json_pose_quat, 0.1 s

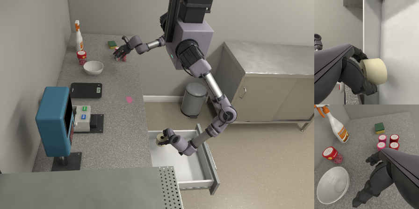R 354 -438 293, 71 20 -68, -7 -94 -34, 96, tips 15 -12 123, 26 105 124, 5 106 125, -16 106 122, -40 102 103. L 116 255 91, 56 -42 -72, 60 80 1, 67, tips 15 -6 124, 24 -88 125, 5 -88 125, -12 -41 58, -27 -39 53. Base. Camera 519 1184 1281, -25 -70 -67, -97 22 13
{"right": {"position": [0.354, -0.438, 0.293], "rotation": [0.147, -0.912, 0.097, -0.371], "gripper": 0.096, "thumb": [0.015, -0.012, 0.123], "index": [0.026, 0.105, 0.124], "middle": [0.005, 0.106, 0.125], "ring": [-0.016, 0.106, 0.122], "little": [-0.040, 0.102, 0.103]}, "left": {"position": [0.116, 0.255, 0.091], "rotation": [0.359, 0.294, 0.878, -0.117], "gripper": 0.067, "thumb": [0.015, -0.006, 0.124], "index": [0.024, -0.088, 0.125], "middle": [0.005, -0.088, 0.125], "ring": [-0.012, -0.041, 0.058], "little": [-0.027, -0.039, 0.053]}, "base": [0.000, 0.000, 0.000]}

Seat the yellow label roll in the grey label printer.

{"right": {"position": [0.354, -0.437, 0.293]}, "left": {"position": [0.119, 0.244, 0.147], "rotation": [0.361, 0.294, 0.877, -0.120], "gripper": 0.052, "thumb": [0.016, -0.014, 0.124], "index": [0.024, -0.085, 0.126], "middle": [0.005, -0.082, 0.125], "ring": [-0.011, -0.041, 0.058]}}
